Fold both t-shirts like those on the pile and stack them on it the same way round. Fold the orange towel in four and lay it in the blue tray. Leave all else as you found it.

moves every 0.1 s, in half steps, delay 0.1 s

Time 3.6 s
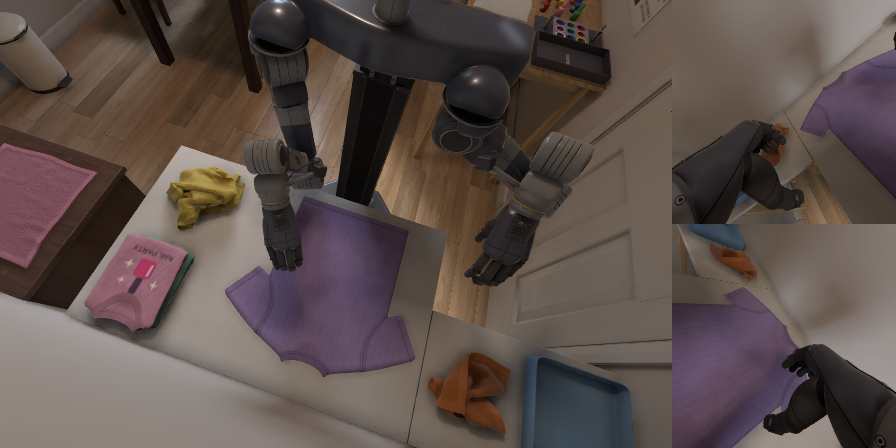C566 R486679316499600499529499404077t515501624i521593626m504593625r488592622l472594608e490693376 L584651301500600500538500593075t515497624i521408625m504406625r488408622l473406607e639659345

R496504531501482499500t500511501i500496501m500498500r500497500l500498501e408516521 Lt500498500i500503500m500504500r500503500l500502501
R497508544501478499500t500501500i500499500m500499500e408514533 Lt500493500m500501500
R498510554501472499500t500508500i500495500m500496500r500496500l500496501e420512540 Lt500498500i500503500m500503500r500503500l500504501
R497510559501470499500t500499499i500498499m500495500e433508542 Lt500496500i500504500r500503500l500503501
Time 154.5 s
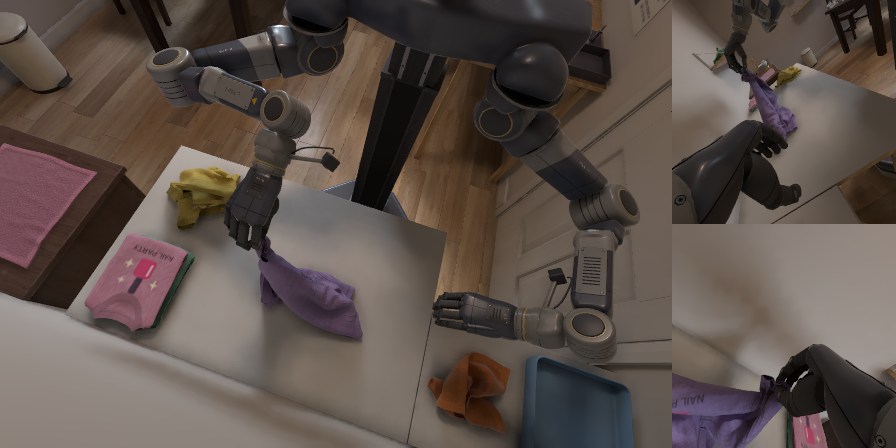C566 R472645305487594468465466413002t516542622i521559624m504560624r487556622l473558610e425626389 L578673276483598506592518466055t515488624i521418625m504418625r487417622l472415609e651638324

hold
hold
hold
hold
R500496503
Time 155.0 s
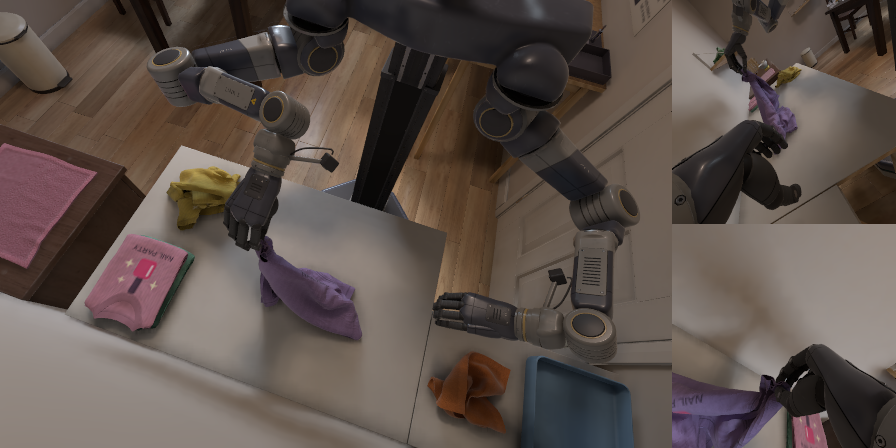C566 R472646305487594468465466413002t516542622i521559624m504560624r487556622l473558610e425626389 L578673276483598506592518466055t515488624i521418625m504418625r487417622l472415609e651638324

hold
hold
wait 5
L468500513499500496500m500501500
L434502522t500498500i500501500r500501500l500501500
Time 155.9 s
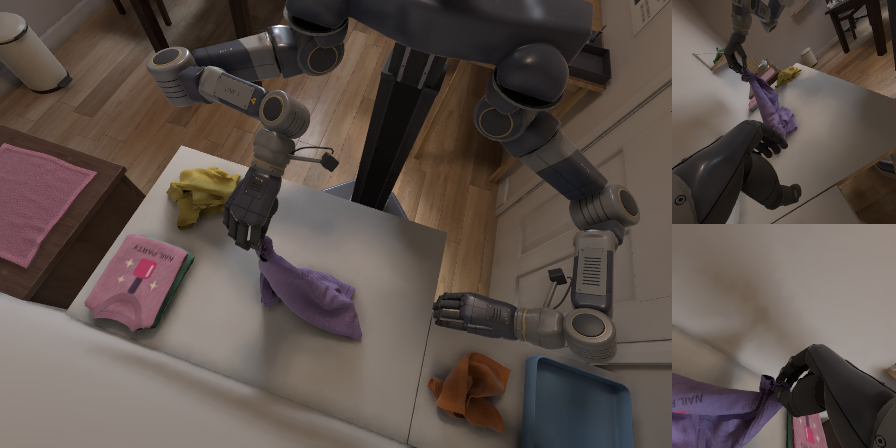C566 R472645305487594468465466413002t516542622i521559624m504560624r487556622l473558610e425626389 L578673276483598506592518466055t515488624i521418625m504418625r487418622l472415609e651638323

L419504527497500494500t500499500e479498471
L422506528497502494500
L425508528497502494500m500501500
L425510528496500496500t500499500r500501500l500501500
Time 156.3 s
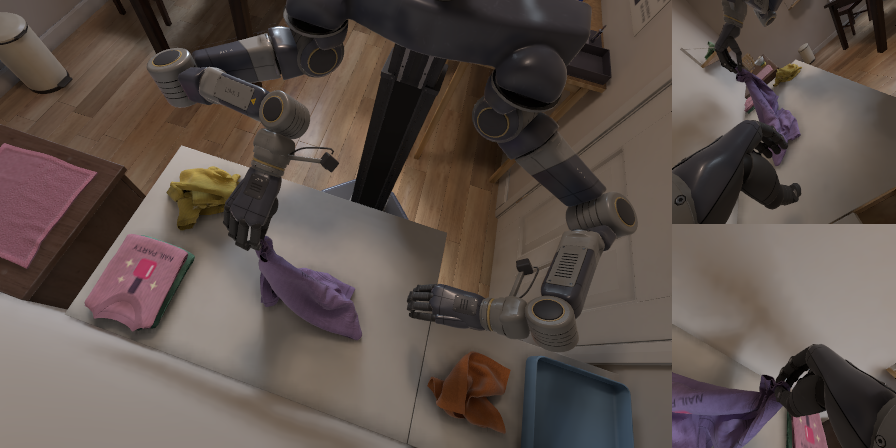C566 R472645305487594468465466413002t516542622i521559624m504560624r487556622l473558610e425626389 L561674282488599505593513464054t515487624i521419625m504419625r487418622l472416609e645638316

L427516526496500496500t501495500i500503500m500501500e465496467
L428518528499502496500t501500500i500501500r500502500l500501500
L428522528497502494500t500496500i500503500m500502500
L428526528497502494500t500501500i500500501m500501500l500501500
